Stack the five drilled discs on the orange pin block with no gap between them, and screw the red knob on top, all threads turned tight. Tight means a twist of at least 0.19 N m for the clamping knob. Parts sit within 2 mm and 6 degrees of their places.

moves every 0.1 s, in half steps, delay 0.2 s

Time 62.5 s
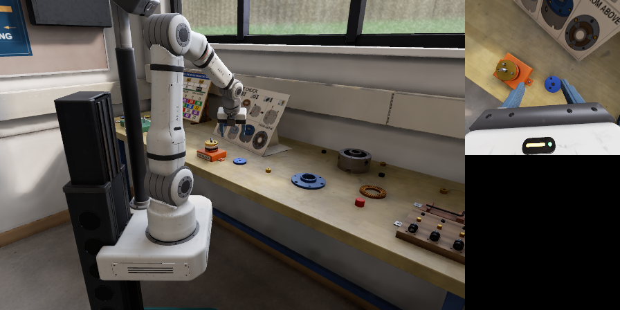C521 R499595547502591541600500495075e457497451

R530542483498438498500
R525544485498442498500
R517546490498448498500
R511546493500460498500
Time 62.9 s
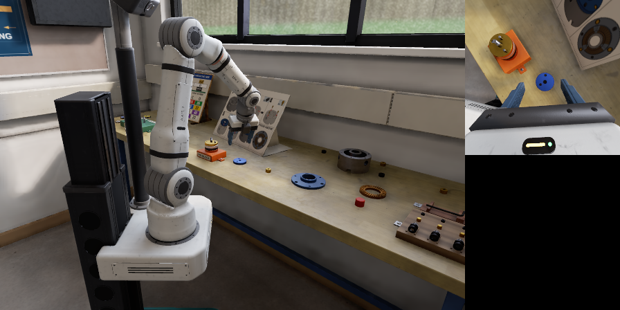C521 R506602543485592537593500536075e465498459

R506544497500472498500
R502532498500486500500
R500518500
hold
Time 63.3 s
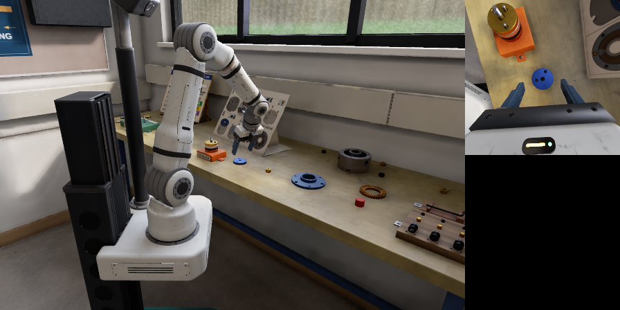C521 R508611542477592532581500558075e473501466

hold
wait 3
R500504500
R498510502
R495522507
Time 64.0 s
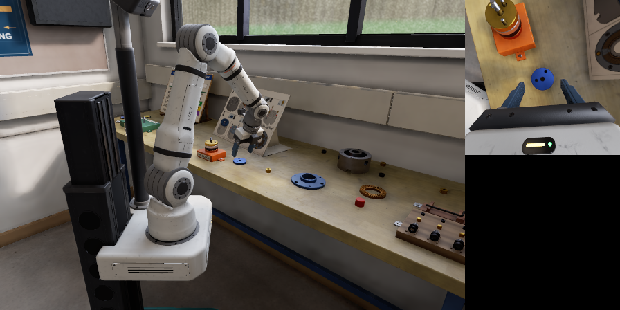C521 R508613542477592532581500559075e474502468

R491532511500498498500
R491538513
R491536513
R493526509
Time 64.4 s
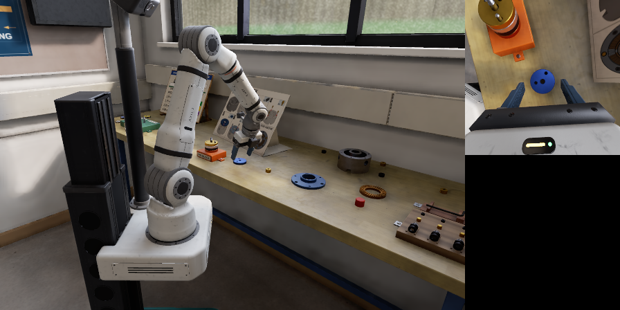C521 R507618544477592532581500559075e475503470

R496514504
hold
R500500500
hold
